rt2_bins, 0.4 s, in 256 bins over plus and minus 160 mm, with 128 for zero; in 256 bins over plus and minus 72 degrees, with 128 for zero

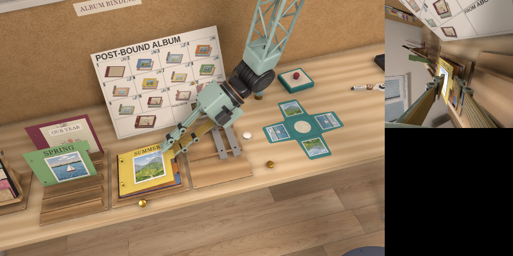R 667 -520 49, 84 18 -51, -52 -1 -85, 30. Base. Camera 634 46 778, -5 -65 -76, -98 19 -11

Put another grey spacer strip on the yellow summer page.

0 114 127 128 129 139 128 211 128 128 128
